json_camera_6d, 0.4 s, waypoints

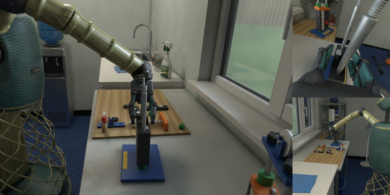R -11 63 735, 5 75 -66, -100 0 -8, 54. Base. Camera 494, 4 -94 -35
{"arm": {"position": [-0.011, 0.063, 0.735], "rotation": [0.061, -0.662, -0.747, -0.997, -0.005, -0.078], "gripper": 0.054}, "base": [0.000, 0.000, 0.000]}

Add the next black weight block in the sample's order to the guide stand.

{"arm": {"position": [-0.004, -0.011, 0.870], "rotation": [0.277, -0.665, -0.694, -0.876, 0.123, -0.467], "gripper": 0.058}, "base": [0.000, 0.000, 0.000]}
